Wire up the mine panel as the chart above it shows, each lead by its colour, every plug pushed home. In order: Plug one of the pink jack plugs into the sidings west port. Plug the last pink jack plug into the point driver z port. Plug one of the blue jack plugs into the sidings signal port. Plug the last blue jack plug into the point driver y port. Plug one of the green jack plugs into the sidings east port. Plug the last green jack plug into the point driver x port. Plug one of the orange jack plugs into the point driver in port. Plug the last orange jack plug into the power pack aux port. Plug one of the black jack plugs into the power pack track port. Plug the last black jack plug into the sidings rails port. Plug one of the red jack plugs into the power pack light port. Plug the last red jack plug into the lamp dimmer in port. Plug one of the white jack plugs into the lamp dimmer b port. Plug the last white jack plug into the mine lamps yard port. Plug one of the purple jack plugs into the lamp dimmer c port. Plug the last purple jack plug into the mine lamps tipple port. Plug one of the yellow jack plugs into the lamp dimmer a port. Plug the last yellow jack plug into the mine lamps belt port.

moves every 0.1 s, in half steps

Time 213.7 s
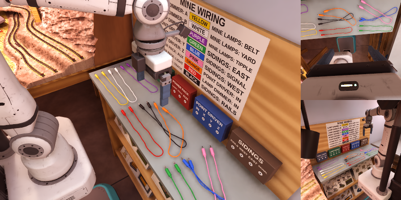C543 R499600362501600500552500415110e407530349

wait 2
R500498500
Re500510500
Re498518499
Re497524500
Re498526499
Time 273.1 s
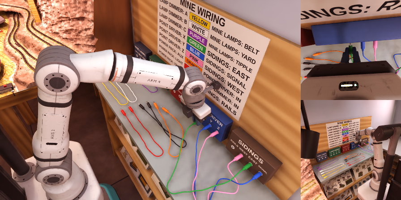C543 R542662388522597514552500415011e442579358

R515498510
R517500511
R521500512
R521500512
R518500512
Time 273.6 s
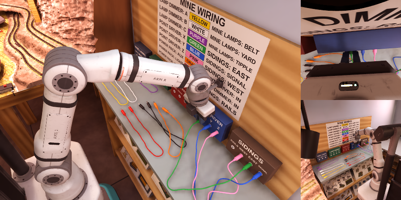C543 R545662389520597513552501415011e446580359

hold
hold
R505500504502500494500
R500500500
R498500499
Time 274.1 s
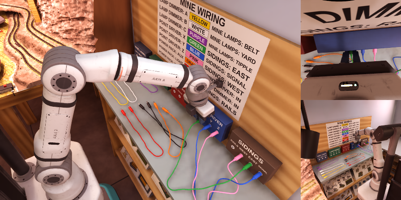C543 R545662389522597513552500415011e445580359

hold
hold
R498500499500500500514
R498500499500500500510
hold
hold
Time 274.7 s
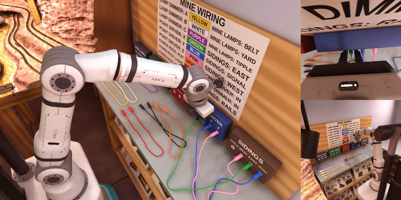C543 R545662389522597514552500415021e445580359

hold
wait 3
R494488498
R487476494
R472460493500490500500
R462454500500478500500
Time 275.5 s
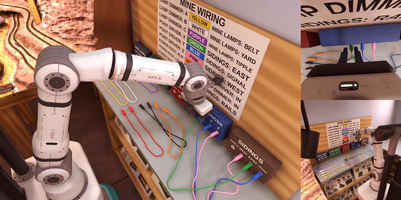C543 R542657388522597514554500416021e441578358

R458468518498462499500
R461488536498448499504
R465502544498442499500
R465502544498440499500
R464500543498440499500
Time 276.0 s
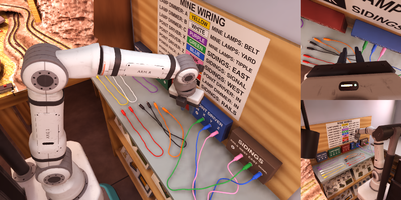C543 R531653397515597521586498448025e436577357

R465500544498442499500
R462500544501442498500
R462500544501440498500
R464502543501440498500
R465502544501440498500
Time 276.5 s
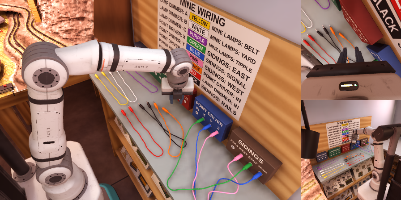C543 R522654407505597525600496495025e435577359

R464500543501442498500
R464502543501442498500
R468512541501444498500
R473524537501452498500
R481530523501470498500
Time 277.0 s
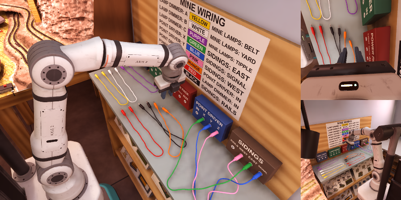C543 R513657419493597525587494550025e437578363

R493528509501488498500
R499516502
hold
hold
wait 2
R501500498
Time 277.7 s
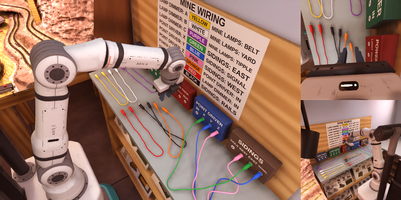C543 R512660421492596525584493554025e438578364

hold
hold
R500500500
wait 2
R500510500
R502524501
R502544504
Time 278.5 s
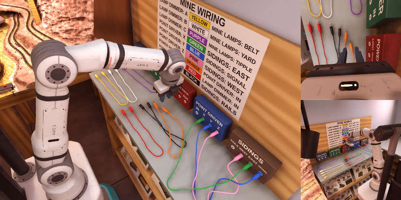C543 R512663421492596525584493554025e439578364

R502560504
R503566502
R503564502
R502550501
R502532501
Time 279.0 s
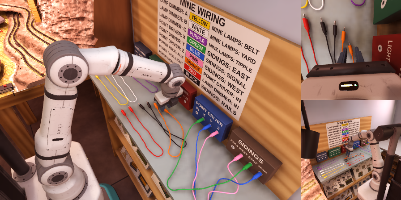C543 R513679422492596525584493554025e444581367

R500514500
hold
hold
R500500500500500500494
R500500500
hold
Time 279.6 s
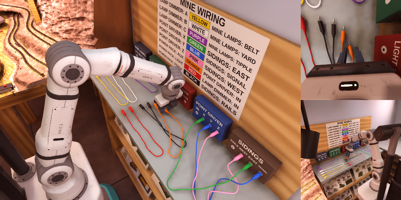C543 R513680422492596525584493554021e445581368

hold
R500500500500500500481
hold
hold
hold
hold
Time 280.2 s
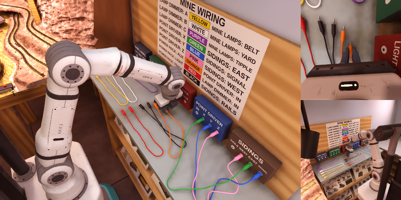C543 R513680422492596525584493554011e445581368

hold
R498490499
R498476499
R498454499
R497434498
R498416493500506500500
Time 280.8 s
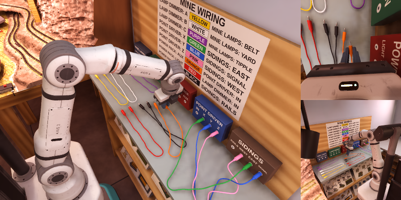C543 R512672421492596525584493554011e441579366

R500408487499514502500
R507436475499532502500
R515472466500548503500
R520492462500558503500
R521496461498560503500
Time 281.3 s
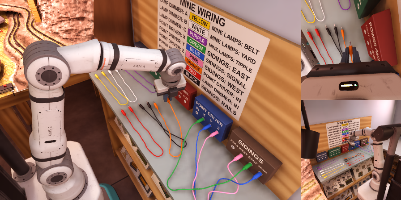C543 R514658415498596527595494529011e434577361

R521496461498560503500
R520498459499558502500
R521498461499558502500
R520496459499560502500
R521496461500560503500
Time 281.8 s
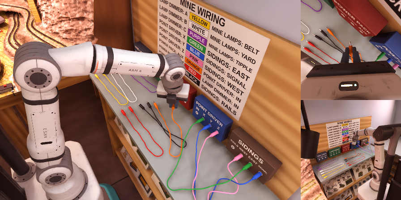C543 R521657404511597523595497470011e431576357

R520496459500558503500
R521496461499558502500
R521496461499560502500
R529502467502558501500
R537512476502552501500
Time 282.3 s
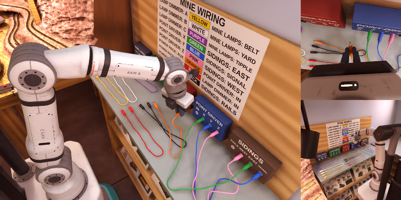C543 R527657394520597516566499425011e430575356

R541522494500534500500
R538528510500516500500
R527522514
R515512510500502500500
R505504504
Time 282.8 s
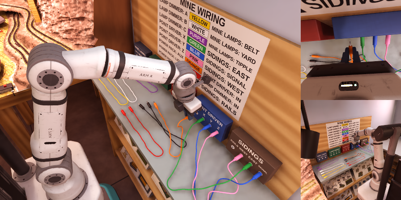C543 R535662395521597513552500415011e438577359

hold
hold
hold
R504498501
R509498505
R512498507
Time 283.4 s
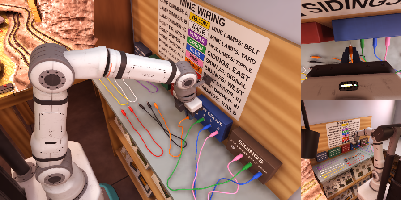C543 R536662395521597513552500415011e439578359

R514498508
R517500511
R518502512
R521500512
R521500512
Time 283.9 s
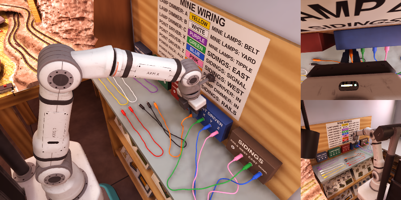C543 R539662397521597513552500415011e443579361

hold
R514500508
hold
hold
R506500502
R498500499
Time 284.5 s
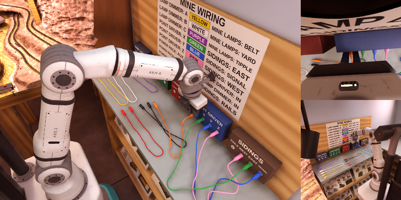C543 R540662398520597512552500415011e444579361

R497500498
hold
hold
R500500500500500500500
hold
hold
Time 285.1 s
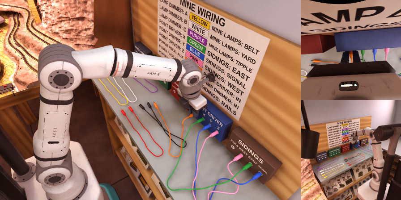C543 R540662398522597513552500415011e443579361

hold
R500500500500500500515
R498500499500500500510
hold
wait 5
R494488495
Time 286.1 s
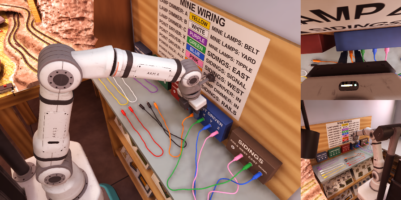C543 R540662398522597513552500415021e443579361

R485476493500498500500
R469460494500490500500
R458454502500480500500
R453468521500462500500
R452488541500448500500
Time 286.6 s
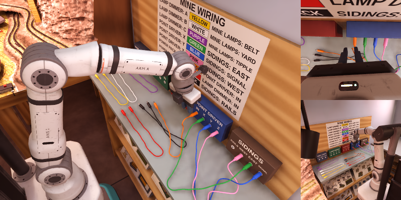C543 R533654397521597515561500421021e434576358

R455500551502442501500
R452502551502440501500
R450502550502440501500
R452502551500440500500
R452500551500442500500
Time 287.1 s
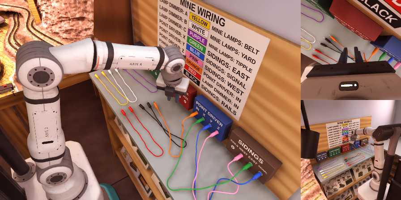C543 R518654412508597524595500469021e432576359

R452500551502442501500
R452500551502440501500
R454504548502440501500
R455514546502446501500
R462524541502452501500
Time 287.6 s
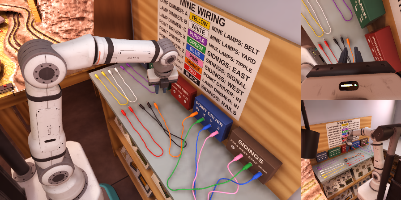C543 R507654424496597525599500517021e432576363

R476530524500470500500
R491528508500488500500
R497516500
hold
hold
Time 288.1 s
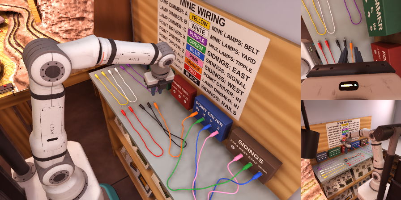C543 R503660428491597524594500535021e434577365

hold
R500508500
R500520500
R500538500
R499552502
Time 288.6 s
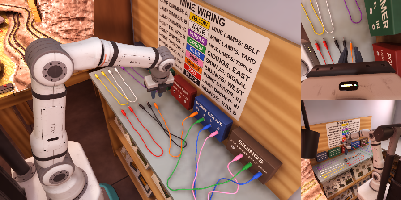C543 R503666428491597524594500535021e435577365

R499562502
R500564500
R500554500
R500536500
R498520499
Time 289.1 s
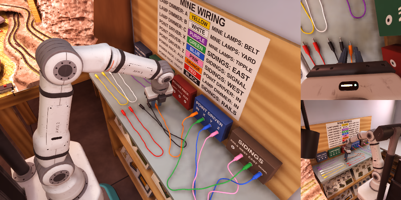C543 R503679429491597524594500535021e440579369

R498510499
hold
R500500500
R500500500500500500479
hold
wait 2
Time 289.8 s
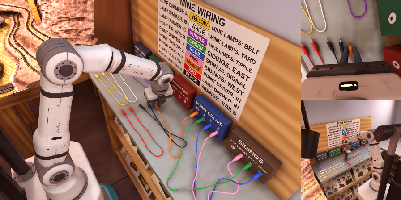C543 R503681428491597524594500535012e440579369

hold
hold
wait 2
R500490500
R500478500
R500456500
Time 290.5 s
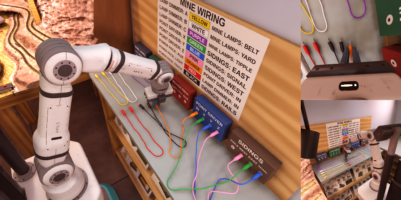C543 R503679428491597524594500535011e439579368

R500438500
R501416498500504500500
R505410494500510500500
R511436483500530500500
R518472474499548502500
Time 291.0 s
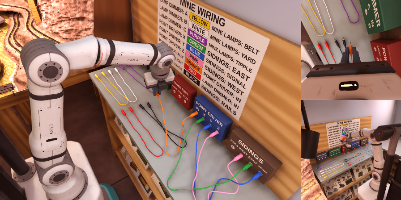C543 R504660427494597525597500525011e433577363

R522494469500558500500
R523500467500560500500
R522502466498560499500
R522502466498558499500
R522502466498558499500
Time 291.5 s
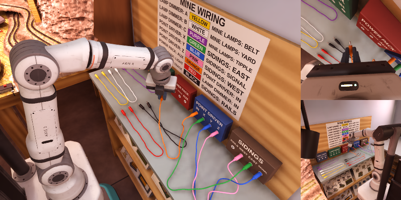C543 R510659418507597525596500471011e428575359

R522500466500560500500
R522502466500560500500
R523504467498560499500
R528504471498558499500
R533506478500554500500
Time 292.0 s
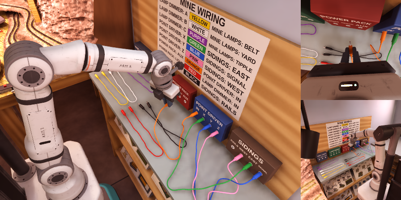C543 R516660410519597517567500426011e426575358

R541510494500538500500
R543512511500520500500
R532510515
R517504511
R506500505
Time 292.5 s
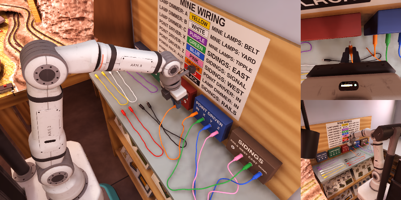C543 R525662411522597514552500415011e433577361

hold
hold
hold
R503500502
R509500505
R512498507
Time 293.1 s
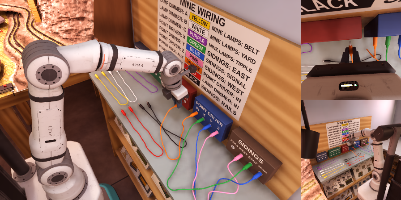C543 R526662411522597514552500415011e434577362

R514498508
R515500510
R518502512
R521500512
R521500512
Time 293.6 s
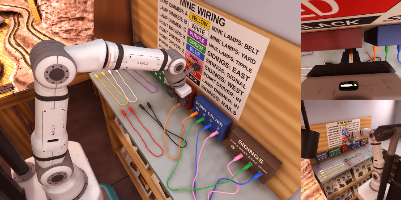C543 R529662413521597513552500415011e438578364

R518502509
hold
hold
R506502502
R497502498
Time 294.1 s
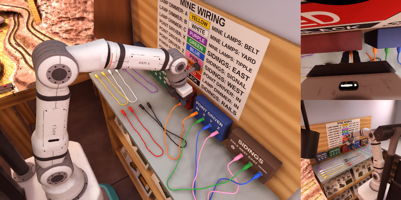C543 R530662414522597514552500415011e439578364

hold
R495500496
hold
hold
R498498499500500500500
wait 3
R500500500
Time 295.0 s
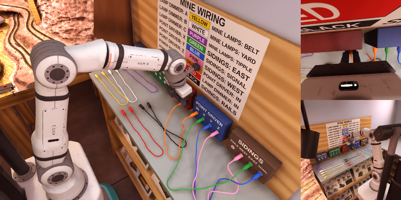C543 R530662414523596514552500415011e438578364

hold
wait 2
R500500500500500500515
R500500500500500500510
hold
hold
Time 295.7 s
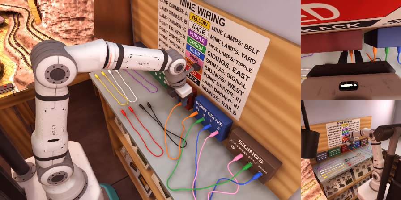C543 R530662414523596514552500415021e438578364

hold
hold
R494492495
R486482492499500502500
R477466487499498502500
R470456489500492500500
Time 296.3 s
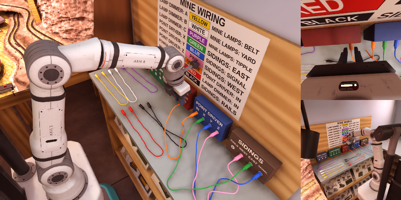C543 R526657412522597514553500415021e435577362

R458464498500474500500
R453482511500454500500
R452496518500444500500
R454500520500440500500
R454500520500440500500
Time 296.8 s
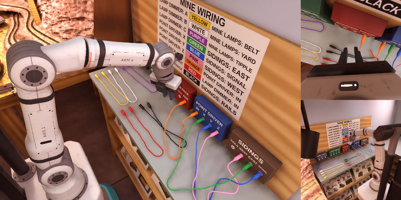C543 R514654415515596522585499447021e427575359

R454502520500440503500
R454502520500440503500
R453502521502440501500
R451502520500442500500
R452500518500442500500
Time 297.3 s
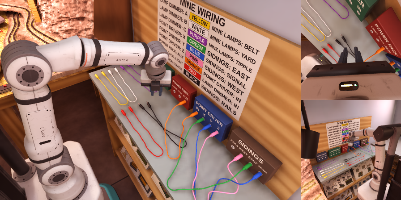C543 R503654420502597526600500493021e425575358

R454500520502440501500
R454502520502440501500
R454502520500442500500
R455504518500444500500
R463516514500452500500
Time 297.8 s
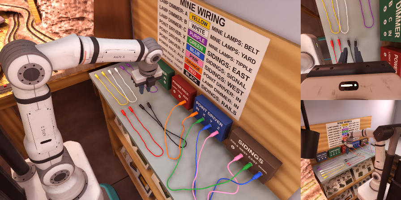C543 R489655425488597522587500550021e424575359

R473530512500464503500
R484530508500480503500
R493524502
R498512499
hold
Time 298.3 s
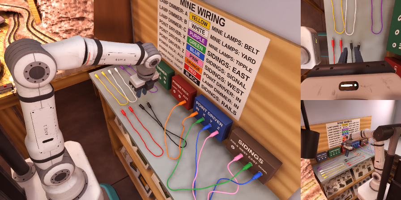C543 R487661427484597521580501560021e426575361

hold
hold
R500510500
R500522500
R500542500
R500556500
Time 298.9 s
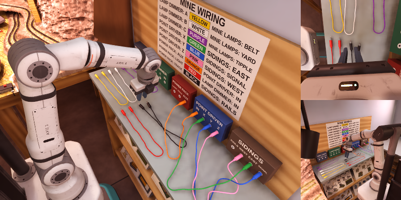C543 R487668427484597521580501560021e427575362

R500566500
R499564502
R497548500
R498530499
R501514498
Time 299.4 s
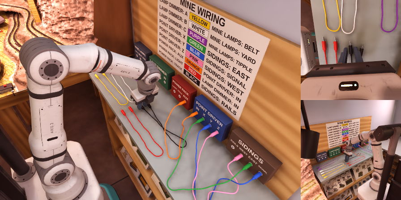C543 R486680427484597520580501560021e432577366

hold
R500500500
R498498499501498498479
hold
R500500500500500500500
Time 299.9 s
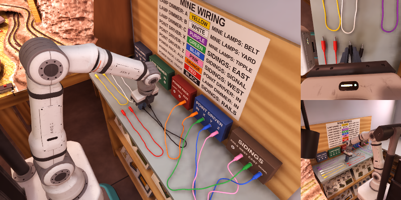C543 R486680427484597521579500561013e432577366

hold
hold
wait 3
R500488500
R500472500
R500444500
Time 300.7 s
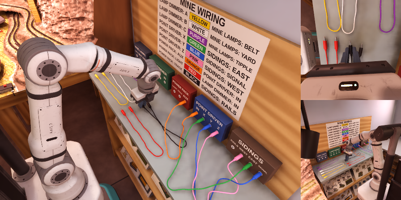C543 R487677427484597521580500560011e431577365

R500422500500502500500
R504412498500510500500
R512416494500522500500
R523446490500538500500
R528478487499552502500
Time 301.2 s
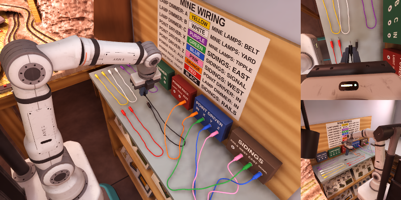C543 R490658425489597524591500542011e424575359

R531496486499558502500
R531496484498560499500
R530496485498560499500
R530496485498558499500
R532498485498558499500
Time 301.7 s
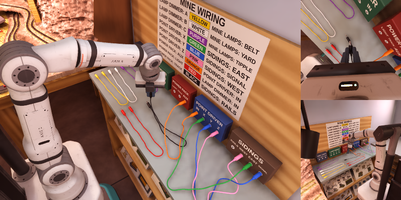C543 R497657422501597526600500494011e422574357

R531496484500560500500
R531496484500560500500
R531496484498560499500
R532496485498558499500
R532496485500558497500
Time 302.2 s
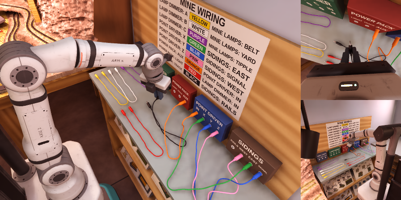C543 R507656417516597520579500439011e422574357

R534500486500560500500
R539504490500558500500
R547518505500540500500
R548530517498520499500
R536528519498508499500
